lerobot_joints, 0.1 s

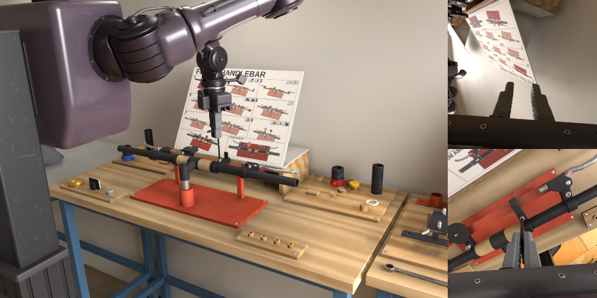R joints 113 32 -114 112 -72 13 12, 453 -115 206, -1 0 -100, -41 -91 0, 4. L joints 78 92 -116 104 25 42 74, 516 310 252, 61 -79 -8, 79 61 0, 25. Torso joints 808. Base. Camera -479 -784 545, 78 54 -32, 55 -83 -5
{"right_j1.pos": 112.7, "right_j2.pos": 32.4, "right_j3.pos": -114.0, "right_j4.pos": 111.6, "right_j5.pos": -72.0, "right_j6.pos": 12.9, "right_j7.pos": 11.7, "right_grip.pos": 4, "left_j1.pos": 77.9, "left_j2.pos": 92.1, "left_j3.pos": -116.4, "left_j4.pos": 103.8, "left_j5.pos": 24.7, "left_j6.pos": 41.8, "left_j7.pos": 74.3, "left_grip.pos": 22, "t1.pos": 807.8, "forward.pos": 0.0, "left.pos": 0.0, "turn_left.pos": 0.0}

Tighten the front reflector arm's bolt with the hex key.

{"right_j1.pos": 112.7, "right_j2.pos": 32.0, "right_j3.pos": -114.2, "right_j4.pos": 111.3, "right_j5.pos": -71.7, "right_j6.pos": 12.8, "right_j7.pos": 39.7, "right_grip.pos": 0, "left_j1.pos": 77.8, "left_j2.pos": 92.1, "left_j3.pos": -116.5, "left_j4.pos": 103.8, "left_j5.pos": 24.7, "left_j6.pos": 41.8, "left_j7.pos": 74.3, "left_grip.pos": 22, "t1.pos": 808.0, "forward.pos": 0.1, "left.pos": -0.1, "turn_left.pos": 0.0}
